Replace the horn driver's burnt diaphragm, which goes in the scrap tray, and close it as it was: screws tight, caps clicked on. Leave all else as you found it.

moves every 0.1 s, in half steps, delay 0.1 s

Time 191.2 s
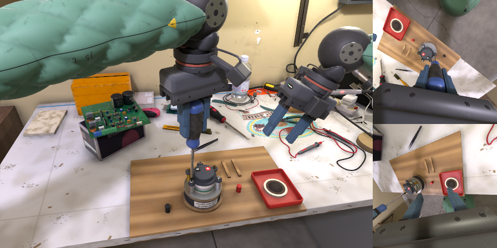C534 R554587366458591493589542515060e696548328 L505570348500600500410500455029e410529265

L499502498500578500500
L499502498500536500500
hold
hold
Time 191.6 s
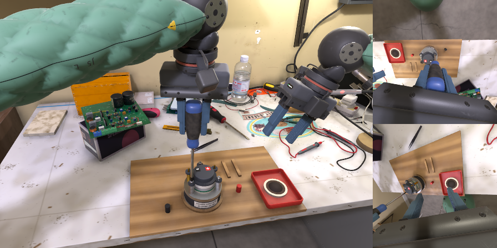C534 R554587366458591493589542515060e696548328 L505570348500600500400500508029e409533267

L499494496
L499486498500492500500
L499486498500454500500
L499492496500412500500e508480500
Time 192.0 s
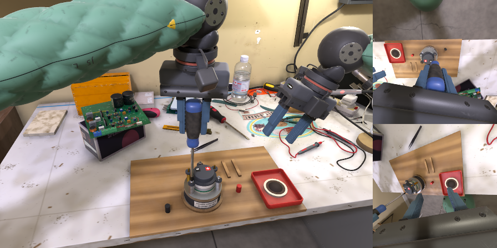C534 R554587366458591493589542515060e696548328 L505569348500600500400500506029e410532266

L499496496500392500500e507472496
L499494498500390500500
L499496498500388500500
L499496496500386500500e509472497
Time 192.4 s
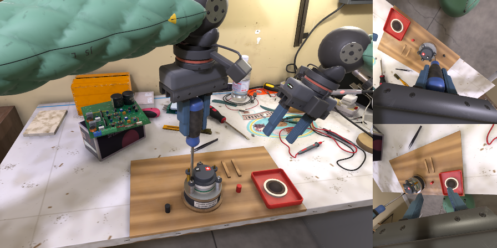C534 R554587366458591493589542515060e696548328 L505569348500600500422500438029e410526265

L499496496502388499500
L499496496502386501500
L499496498500388500500e513468498
L501496498500388500500
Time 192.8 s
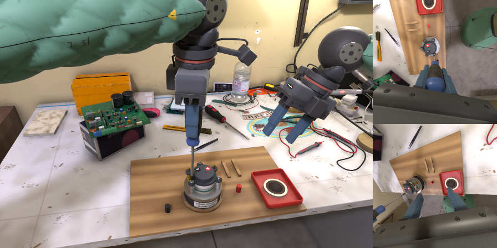C534 R554587366458591493589542515060e696548328 L505569347500600500496500400029e411519262

L501496498502388501500
L499498496502388501500e518464495
L499496498500386500500
L501496498501388498500
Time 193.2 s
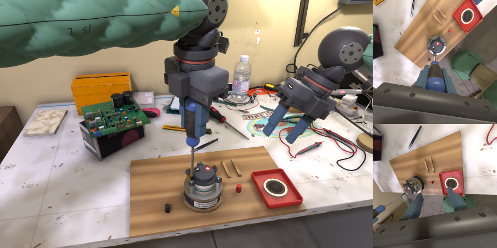C534 R554587366458591493589542515060e696548328 L505569347500600500573500432029e414509259

L501496498500390500500e524462497
L499496496500390500500
L499496498502386501500
L499496498502386501500e533456495
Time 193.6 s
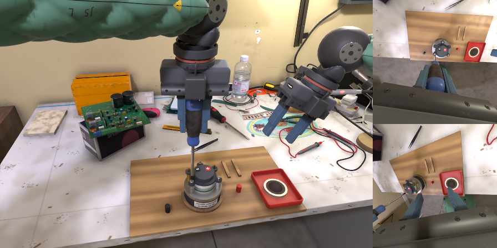C534 R554587366458591493589542515060e696548328 L505569347500600500600500510029e417499256

L499496498500384500500
L499496498500382500500
L501498498500382500500e545452495
L501500498500382500500
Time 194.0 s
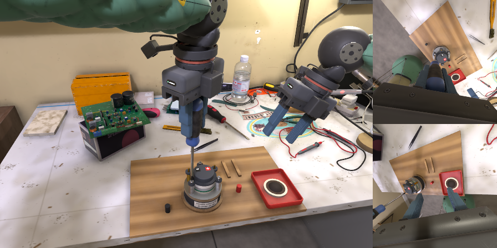C534 R554587366458591493589542515060e696548328 L505569347500600500556500583029e424488253

L499502498500398500500
L499504498500442500500
L499504498500498500500
L499502498500558500500
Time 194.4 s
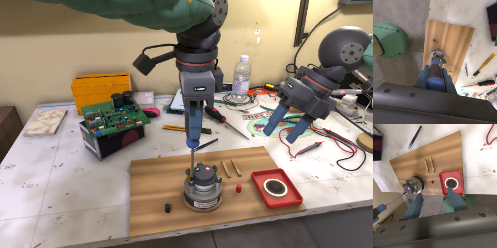C534 R555587366458591493589542515060e695548328 L505570348500600500489500599029e432478250

L499502498500600500500
L497502497501618498500e460568530
L499502496501620498500
L499502496501618498500
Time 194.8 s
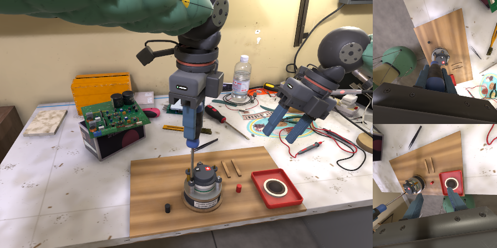C534 R554587366458591493589542515060e695548328 L505570348500600500549500587029e425487253

L501502496501620498500
L499502498499618498500e477564529
L499502498499612498500
L499502496501614498500
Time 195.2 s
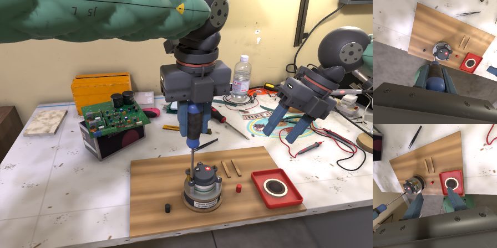C534 R554587366458591493589542515060e696548328 L505570348500600500598500517029e418498256

L499502496501614498500
L499502496498614499500e488558526
L499502496498616499500
L499502496498616499500e493552523
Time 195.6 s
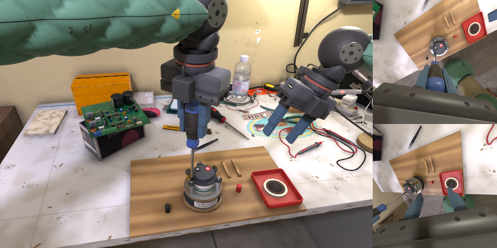C534 R554587366458591493589542515060e696548328 L505570348500600500578500438029e414509259

L499502498498614499500
L499502496498612499500
L499502496498614499500e496550520
L499502496499614498500
